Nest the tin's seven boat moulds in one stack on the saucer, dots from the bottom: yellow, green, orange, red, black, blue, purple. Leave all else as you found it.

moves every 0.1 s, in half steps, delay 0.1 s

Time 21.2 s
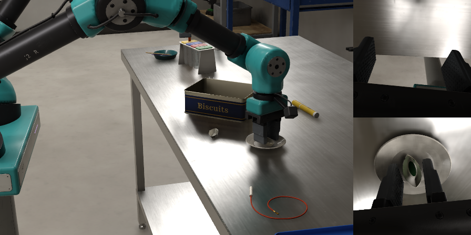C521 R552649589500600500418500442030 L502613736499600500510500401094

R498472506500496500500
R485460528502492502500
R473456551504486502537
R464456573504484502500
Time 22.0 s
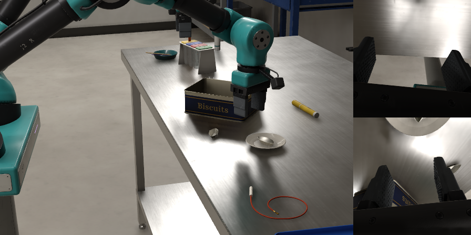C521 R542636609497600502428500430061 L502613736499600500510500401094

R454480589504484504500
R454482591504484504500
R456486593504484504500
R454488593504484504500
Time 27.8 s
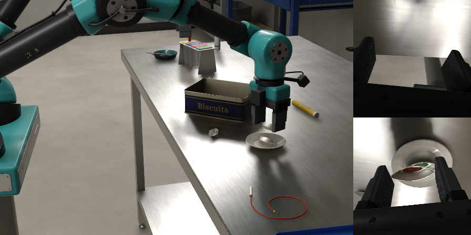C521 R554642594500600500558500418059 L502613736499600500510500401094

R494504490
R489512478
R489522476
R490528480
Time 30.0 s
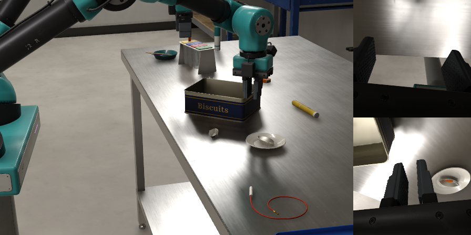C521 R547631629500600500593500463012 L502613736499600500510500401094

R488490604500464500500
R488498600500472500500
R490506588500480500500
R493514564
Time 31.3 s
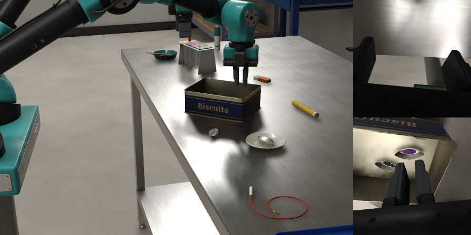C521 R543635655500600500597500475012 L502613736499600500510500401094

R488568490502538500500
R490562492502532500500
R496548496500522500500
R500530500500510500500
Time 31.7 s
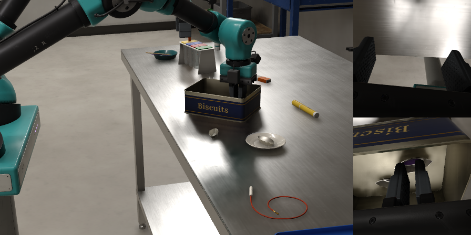C521 R541648653500600500589500454012 L502613736499600500510500401094

R500518498
R500508492500500500500
R500504484
R499504472
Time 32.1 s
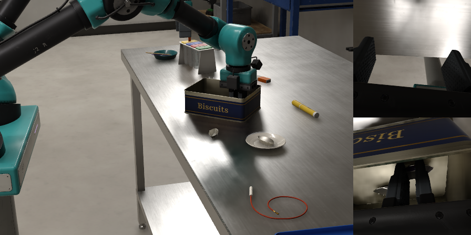C521 R541650651500600500588500453012 L502613736499600500510500401094

R499504462
R501504466
R501504478
R500498490
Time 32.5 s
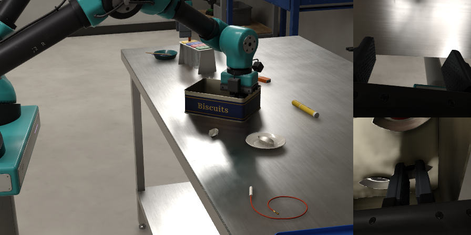C521 R541650645500600500588500453012 L502613736499600500510500401094

R502492496500500500510
R508490510
R515494524
R525500545498502500500
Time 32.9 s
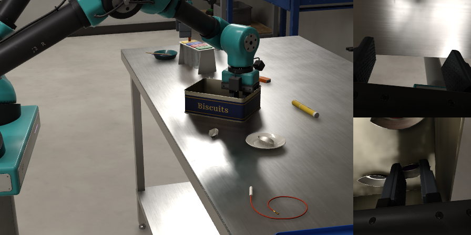C521 R542648646500600500588500453022 L502613736499600500510500401094

R533500559
R529500551
R521500533
R512500518
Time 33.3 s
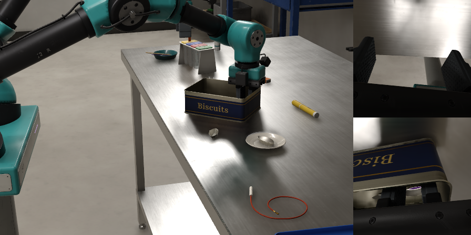C521 R548648656500600500588500452022 L502613736499600500510500401094

hold
hold
hold
R500504498
R500506500
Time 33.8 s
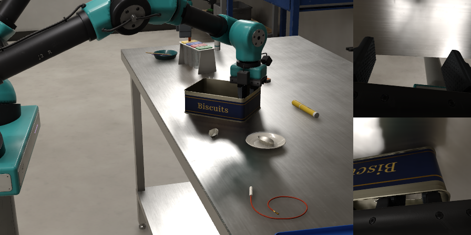C521 R549648658500600500588500452022 L502613736499600500510500401094

R500508500
R500506500
R496504496
R490504492
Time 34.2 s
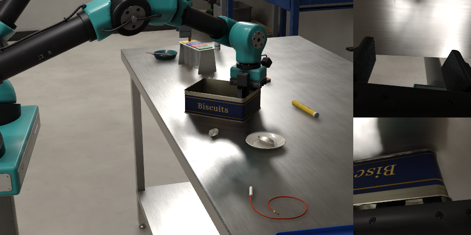C521 R549650658500600500588500452022 L502613736499600500510500401094

R484504488
R480504484
R482504486
R486502490
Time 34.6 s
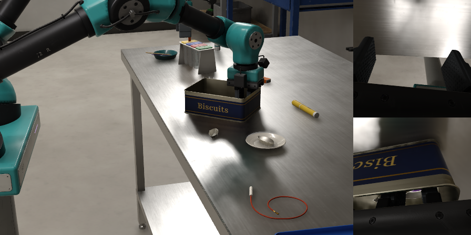C521 R546650655500600500588500452022 L502613736499600500510500401094

R492496496
R498490498500508500500
R500492500500540500500
R500496500500574500500
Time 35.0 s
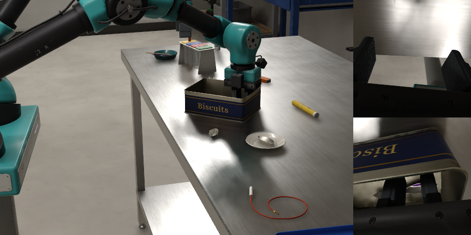C521 R544649654500600500586500450022 L502613736499600500510500401094

R500500500502592500500
R500500500502594500509
R500500500500594500500
R500500500500596500500
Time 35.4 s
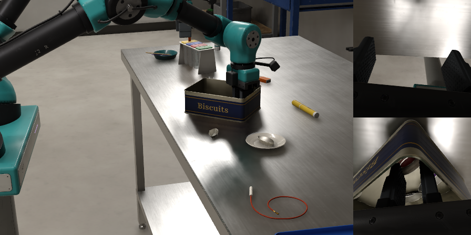C521 R544648654500600500541500409027 L502613736499600500510500401094

R500500500502596500500
R502500502502592500500
R506500508500570500500
R508500514500546500500
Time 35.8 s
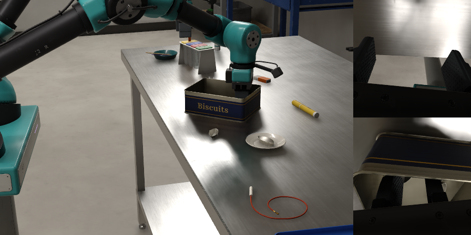C521 R544648654500600500472500404031 L502613736499600500510500401094

R506500512500524500500
hold
hold
hold
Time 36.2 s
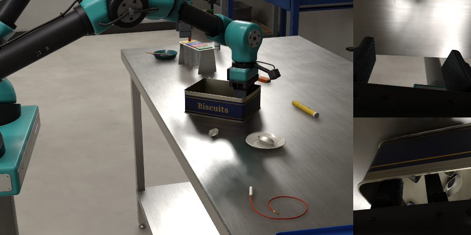C521 R545648656500600500451500413031 L502613736499600500510500401094

R500504498500502500500
R500508498500504500500
R500510498
R500510500
hold
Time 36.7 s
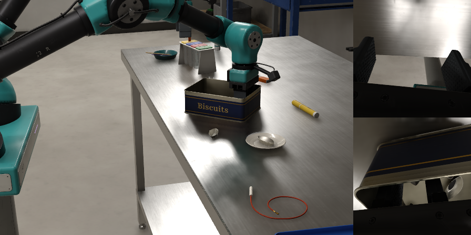C521 R546650656500600500450500413031 L502613736499600500510500401094

hold
R500500500500500500489
hold
hold
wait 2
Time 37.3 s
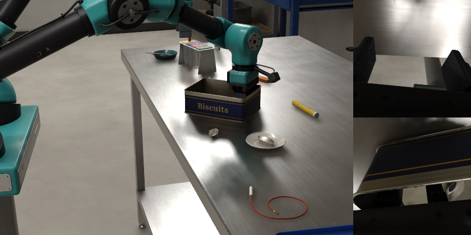C521 R546650656500600500450500413029 L502613736499600500510500401094

hold
hold
hold
R498486500
R498470500
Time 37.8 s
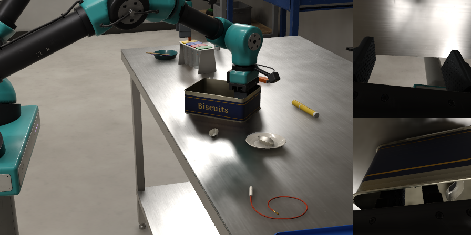C521 R545650656500600500450500413024 L502613736499600500510500401094

R500442500500502500500
R502424494500504500500
R507418474500508500500
R513428450500514500500
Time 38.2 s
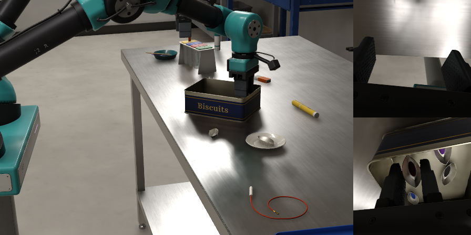C521 R545639656500600500449500414024 L502613736499600500510500401094

R520450426500516500500
R524474411500516500500
R526496403500514500500
R526506399500514500500
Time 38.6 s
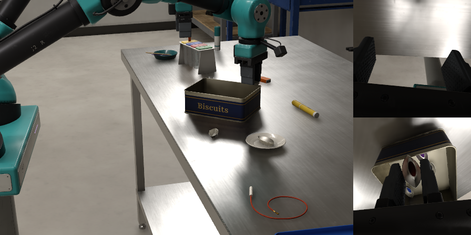C521 R550628638500600500439500421024 L502613736499600500510500401094

R526516401500516500500
R526520403500516500500
R528524403498516500500
R526528405498516500500
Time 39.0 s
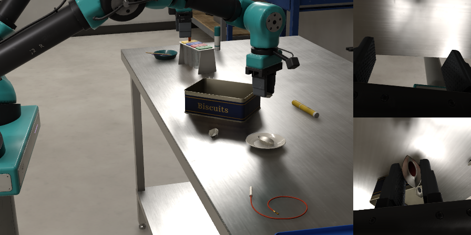C521 R555631620500600501431500428024 L502613736499600500510500401094

R524528411500514500500
R522528418500514500500
R515522440500516500500
R509516464500514500500
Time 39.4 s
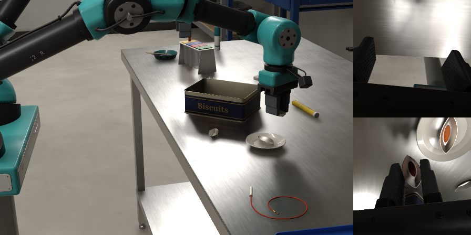C521 R562637598500600500422500437024 L502613736499600500510500401094

R504506484500508500500
R502502496
hold
R500500500
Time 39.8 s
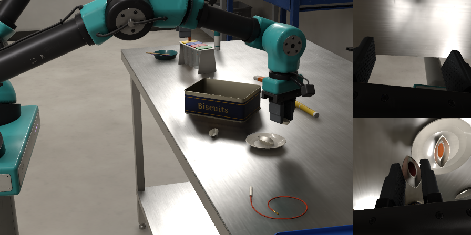C521 R562639595500600500419500441024 L502613736499600500510500401094

R498500500
R490504494
R478508487
R460520479
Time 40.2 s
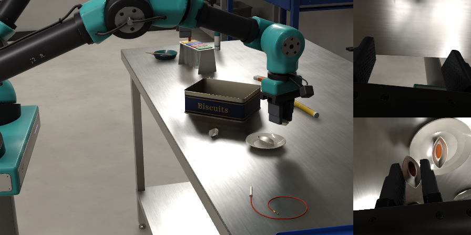C521 R561639594500600500419500441024 L502613736499600500510500401094

R449532473
R461536477
R478534487
R492524496
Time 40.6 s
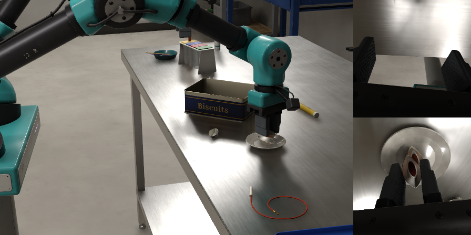C521 R552647590500600500419500441024 L502613736499600500510500401094

R498514500500500500510 L500500500
R500506500500500500506
R500502500
hold
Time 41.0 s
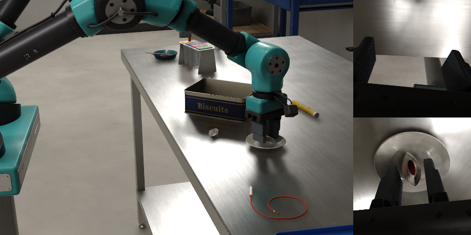C521 R552649589500600500419500441030 L502613736499600500510500401094

hold
hold
R500486500
R498472504
R491454524502496500500
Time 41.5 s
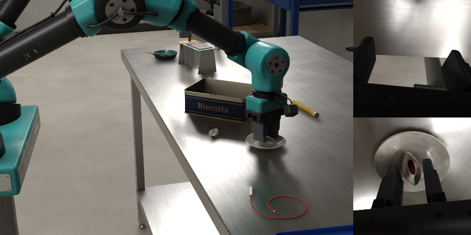C521 R552648589499600500419500441030 L502613736499600500510500401094

R481446550504492502503
R470450573504492504500
R466464585504492504500
R464474593504492504500
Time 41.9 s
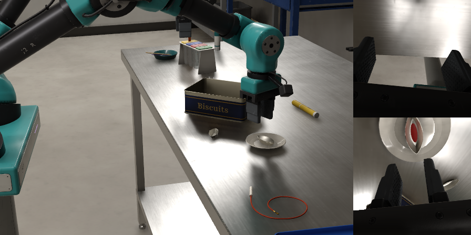C521 R548637599498600502422500438033 L502613736499600500510500401094

R462480595504492504500
R462488599504492504500
R462492597504492504500
R462496599504492504500
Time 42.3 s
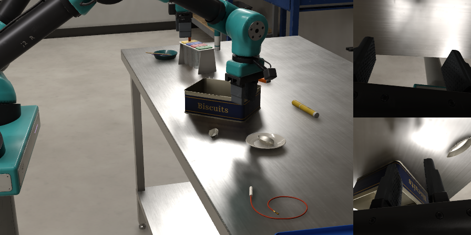C521 R540633620496600505426500433033 L502613736499600500510500401094

R462496597506492504500
R464498593506492504500
R468500583504492504500
R475502563504492504500
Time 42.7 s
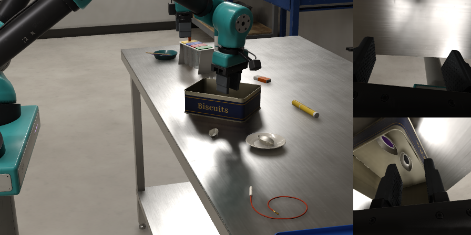C521 R531632641492599508430500429033 L502613736499600500510500401094

R483502538504494502500
R494500518502496502500
hold
hold
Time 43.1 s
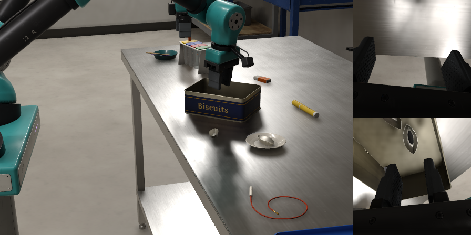C521 R527632650490599509433500425033 L502613736499600500510500401094

hold
R502512498496500494500
R502530498492500490500
R502554498490500490500
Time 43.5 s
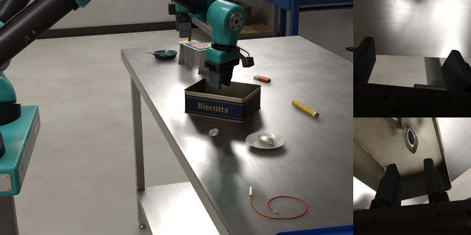C521 R528634650492599507433500425033 L502613736499600500510500401094

R502570498490500490500
R502566498492500492500
R500550500494500494500
R500530500498500496500
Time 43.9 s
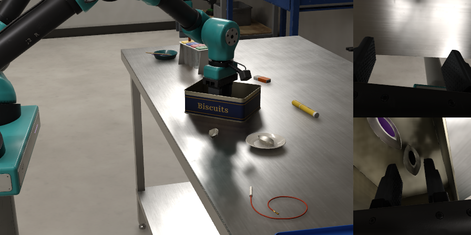C521 R528646650498600501433500425033 L502613736499600500510500401094

R500518500
hold
hold
R500498500500500500487
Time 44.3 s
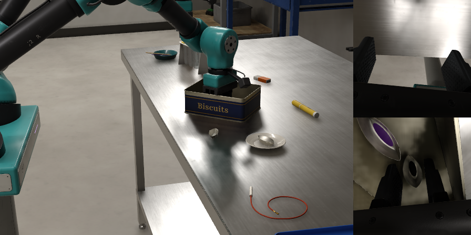C521 R528651650500600500433500425033 L502613736499600500510500401094

R500500500
hold
hold
hold
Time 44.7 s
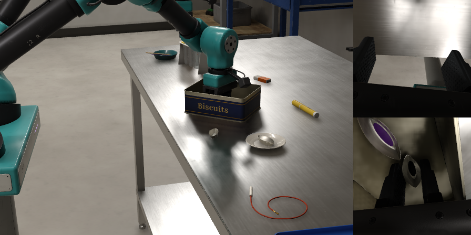C521 R528650650500600500433500425024 L502613736499600500510500401094

hold
R500488500
R500472500
R500446500
R500428496500502500500
R502422480500504500500
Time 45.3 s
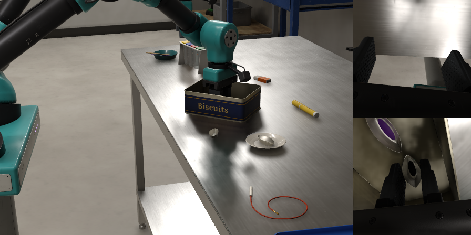C521 R528644650500600500433500425024 L502613736499600500510500401094

R505428458500506500500
R508450432500508500500
R510476414498508500500
R510498402498508502500
